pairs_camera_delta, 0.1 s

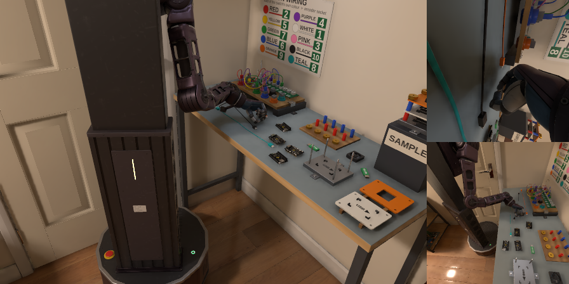R 200 -81 1333, 50 86 -15, 76 -34 56, 0, tips 15 32 87, 16 49 87, 5 36 60, -8 33 54, -18 33 49. Base. Camera 1446, 1 -85 -53

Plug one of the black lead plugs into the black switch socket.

position x=+0 y=-10 z=-7 rotation rx=-0.1 ry=+0.1 rz=+0.0 grip=+1 thumb thumb_x=+1 thumb_y=+0 thumb_z=-1 index index_x=+0 index_y=+0 index_z=+0 middle middle_x=+0 middle_y=+0 middle_z=+0 little little_x=+0 little_y=+0 little_z=+0 | base forward=+0 left=+0 turn_left=+0.0
